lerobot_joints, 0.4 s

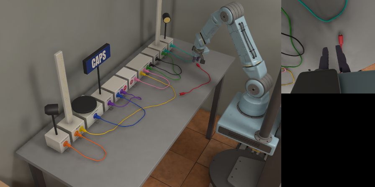R joints 10 31 -14 119 13 20 -11, 511 -182 62, 22 -12 -97, -53 -85 -1, 19. Torso joints 465. Base. Camera -159 1543 1286, 41 -65 -64, -84 -54 1
{"j1.pos": 9.9, "j2.pos": 31.2, "j3.pos": -14.4, "j4.pos": 118.7, "j5.pos": 13.3, "j6.pos": 19.9, "j7.pos": -11.4, "grip.pos": 26, "t1.pos": 465.1, "forward.pos": 0.0, "left.pos": 0.0, "turn_left.pos": 0.0}

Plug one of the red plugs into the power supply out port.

{"j1.pos": 13.9, "j2.pos": 31.9, "j3.pos": -14.0, "j4.pos": 119.1, "j5.pos": 14.0, "j6.pos": 18.7, "j7.pos": -12.6, "grip.pos": 26, "t1.pos": 465.1, "forward.pos": 0.0, "left.pos": 0.0, "turn_left.pos": 0.0}
